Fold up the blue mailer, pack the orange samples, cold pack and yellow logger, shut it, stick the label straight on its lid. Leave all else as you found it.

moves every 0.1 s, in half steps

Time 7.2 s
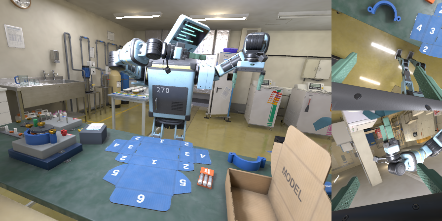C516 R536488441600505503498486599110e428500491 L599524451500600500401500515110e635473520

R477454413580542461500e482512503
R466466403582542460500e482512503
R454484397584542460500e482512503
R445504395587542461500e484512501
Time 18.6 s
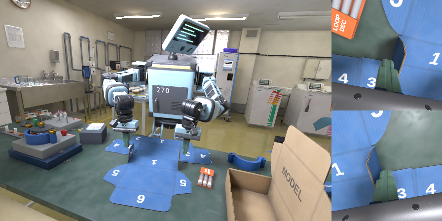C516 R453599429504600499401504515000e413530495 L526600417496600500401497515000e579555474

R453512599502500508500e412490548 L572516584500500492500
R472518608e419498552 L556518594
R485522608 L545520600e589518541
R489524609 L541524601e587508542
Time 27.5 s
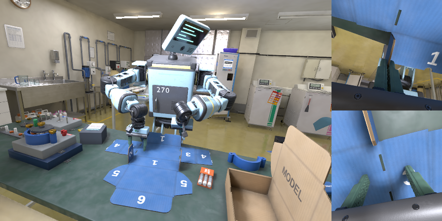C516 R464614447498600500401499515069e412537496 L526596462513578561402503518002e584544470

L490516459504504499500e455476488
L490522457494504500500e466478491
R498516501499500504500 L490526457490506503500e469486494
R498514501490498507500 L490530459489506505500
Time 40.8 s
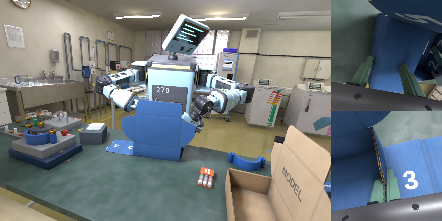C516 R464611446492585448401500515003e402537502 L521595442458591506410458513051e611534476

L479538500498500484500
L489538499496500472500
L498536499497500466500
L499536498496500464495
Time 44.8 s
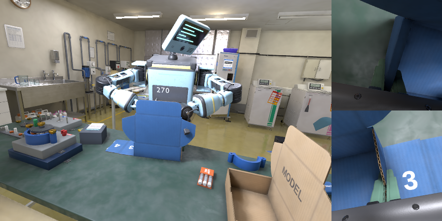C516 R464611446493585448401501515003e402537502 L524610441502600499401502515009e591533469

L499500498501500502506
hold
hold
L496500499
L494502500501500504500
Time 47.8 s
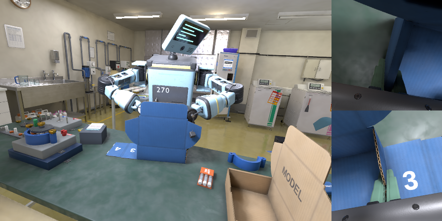C516 R469611438497585447400500506003e407537499 L528612438500600499400500507009e594534470

R514506482500492500500 L512506497502494499500
R512506490 L506506498
R512506497500498500519e510498493
R510506499
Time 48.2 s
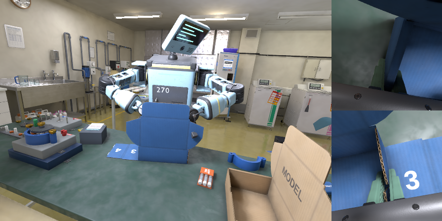C516 R471611436498585447400500503018e409537498 L529612438500600499400500505009e595534470

hold
hold
R499496502
R498458521503500497500
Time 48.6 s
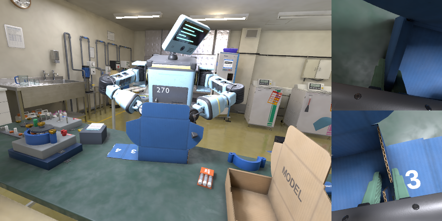C516 R471610437498585448400500503022e409536498 L529612438500600499400500505009e595534470

R495416541508498492500
R486396546518496484500e443432527
R470402540529494479491
R437434518537494475500 L501506502
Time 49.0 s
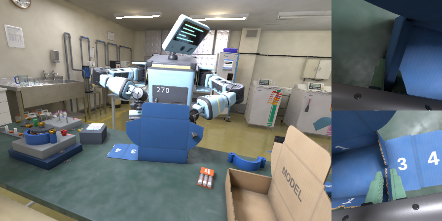C516 R467590446511592462401512500013e398524503 L529612438500600499400500505009e595534470

R404470500542494472492
R387492488543494469500 L501506502502500501500
R386500487539494470495 L501506502502500506500
R389518490532494474500
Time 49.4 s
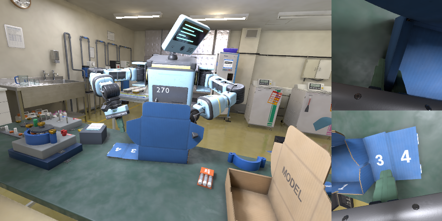C516 R443588444532594490406533503000e387525514 L529612438498600499400498505009e596534471

R397538496524494481500 L502506501502500506500
R404562500513496486500e490532515 L501506502502500508500
R415572501504498491500 L501506502502500508500
R449550502501500496500 L501506502502500506500
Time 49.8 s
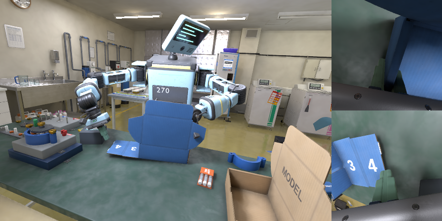C516 R424601444542591498409542504000e384532517 L529612438494600499400494505009e599535471

R482518501 L501506502502500506500
hold
hold
hold
hold
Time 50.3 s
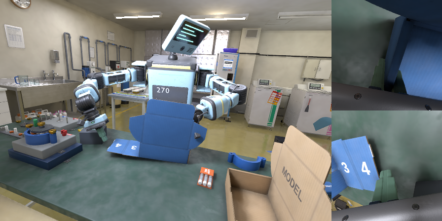C516 R423601444542591498409542504000e384533518 L529612438492600499400492505009e600535472

R508528500
R515552500500502500500
R515558500
R512544499
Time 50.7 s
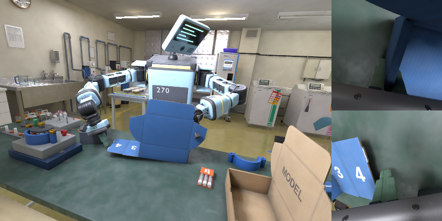C516 R425610444542591498409542505000e386537517 L529612438492600499400492505009e600535472

R518526499
R525510499
R529502498
R529500498e508494492
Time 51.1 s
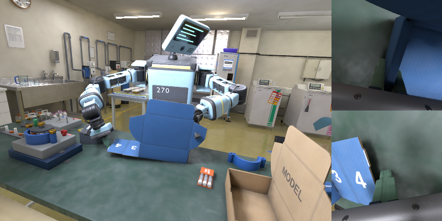C516 R430613444542591498409542505000e388539515 L529612438492600499400492505009e600535472

R529488498 L500506500501500498500
R530474498 L500506500501500496500
R535462498 L497506503502500493500
R541454499 L493506504501500496500
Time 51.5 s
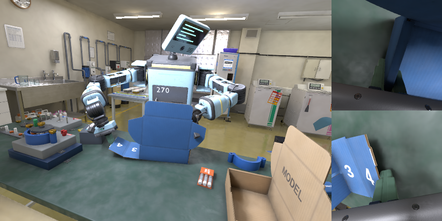C516 R435608444542591498409542505000e388536514 L530612438497600499400497505009e598534471

R543448496 L492506502501500498500
R541448497499500498512 L492506502501500498500
R537452498
R533458499500500500530e504474491
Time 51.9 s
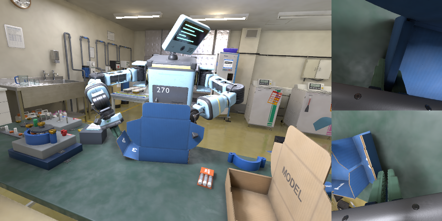C516 R443597443542591497410542505012e389532513 L530612438501600499400501504009e595534470

R533462499 L497506503
R535468498500500500523
R537476498
R539482497500498500508
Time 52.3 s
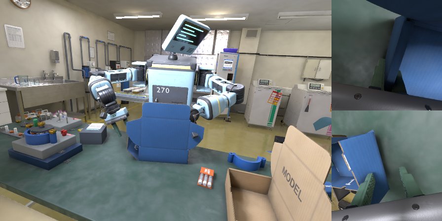C516 R450590443542591497409542505048e390528510 L530612438500600499400500505009e596534470

R545488496
R551492498
R557502496
R560512498e531502477
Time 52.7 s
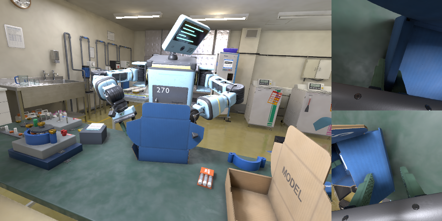C516 R461588442542591498409542504051e395528506 L530612438500600499400500504009e596534470

R556528499e531508477
R551540498e531514479
R543546498501500502500
R534538497500500506500
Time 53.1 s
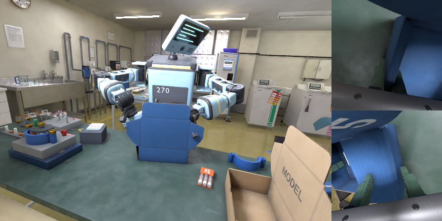C516 R472595442542591498409542504051e402530501 L530612438500600499400500505009e596534470

R520536496501500516500
R508538498501500527500
R502536499502500535500
R502534499502500537495
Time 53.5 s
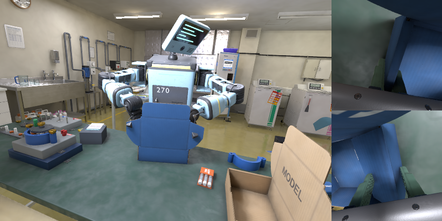C516 R475602441526597499403526505051e410530496 L530612438500600499400500504009e596534470

R499532498502500537500
R494534500502500535488
R489530499500500531500e545492483
R490526501500500523490
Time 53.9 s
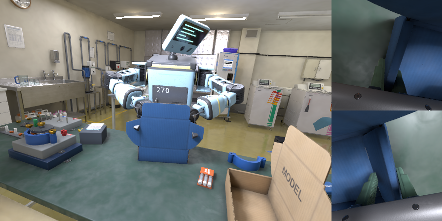C516 R474608441500600500400500505036e421528491 L529612438500600499400500504009e596534470

R484522501501502518484
R486518502500500515490
R484518501501500512490
R482518501501502512490
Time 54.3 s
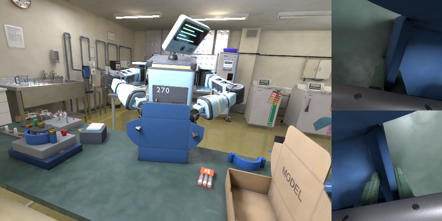C516 R472609441494600500400494504030e423528490 L530612438500600499400500504009e596534470

R480520502
R478520502503502510500
R478518502502502508500
R480516502502502506500
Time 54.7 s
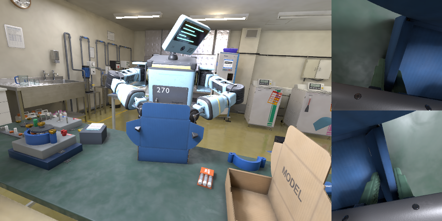C516 R472609441495600500400495505028e422528490 L529612438500600499400500504009e595534470

R482514501501502502500
R484512501502502499490
R488508501502502499490
R488508501502500499490
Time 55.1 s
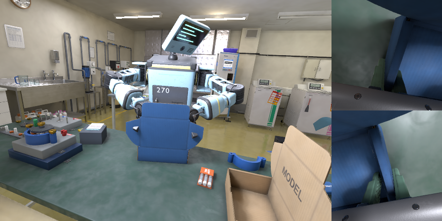C516 R471609441499600500400499505022e420528491 L529612438500600499400500504009e595534470

R490506501501500502490
R490506501501502504490
R492508500501502504491
R492508500501502504491
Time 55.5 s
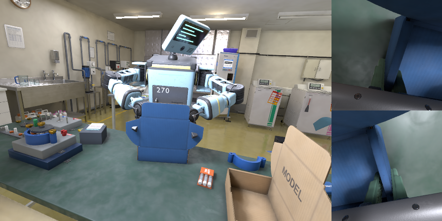C516 R471609441501600499400501505017e419528492 L529612438500600499400500504009e595534470

R494508500502502506492
hold
hold
R498508499501500504510
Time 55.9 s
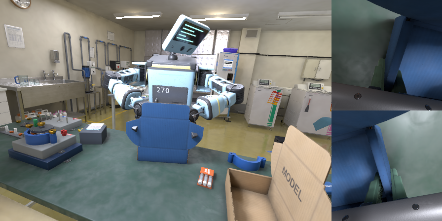C516 R471609441500600499400500505016e419528492 L529612438500600499400500504009e595534470

R500510500502500506500
R502510499501500512500
R498510499501502518474
R494508500500500515500
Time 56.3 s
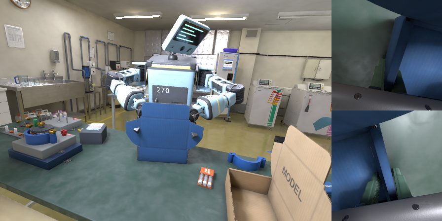C516 R471611441493600500400493505025e423529490 L529612438500600499400500504009e595534470

R492506500
R492508502502500506500
R496506501
R496506501501502504500
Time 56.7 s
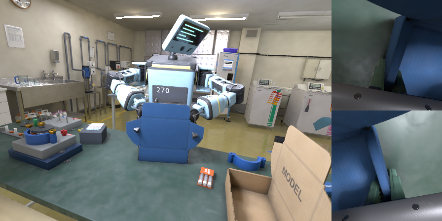C516 R470611441492600500400492505013e422529491 L530612438500600499400500504009e596534470

R496504501502502499500
R496502501502500499500
R496498501502500499500
R496498501501500498500
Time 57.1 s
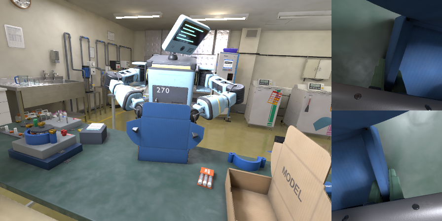C516 R470610441498600500400498505009e420529491 L529612438500600499400500504009e596534470

R496498501501502498500e498492501
R498498499e502492499
hold
hold
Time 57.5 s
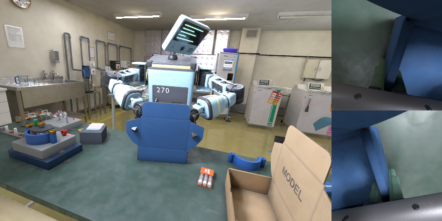C516 R470610441499600500400499505009e419528492 L529612438499600499400499504009e596534470

R500498500500500500500
hold
R500500500
R500500500500500500506
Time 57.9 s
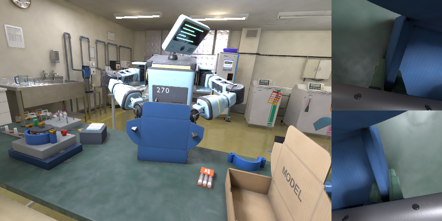C516 R470610441499600500400499505009e419528492 L529612438499600499400499505009e596534470

hold
hold
R500506500
R502510499501500498500
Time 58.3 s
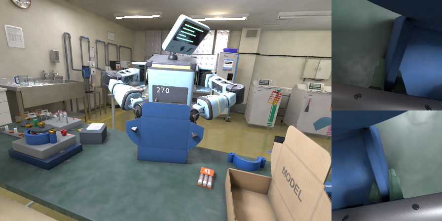C516 R470610441499600500400499505009e419528492 L529612438499600499400499505009e596534470

R502512499
R500510500
R500514500
R500516500
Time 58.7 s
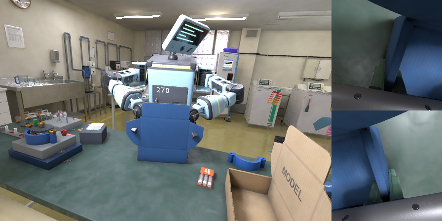C516 R470611441500600500400500504010e419529492 L529612438500600499400500504009e595534470

R500518500
R500518500
hold
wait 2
R499500498500500500500 L499502498500500500500
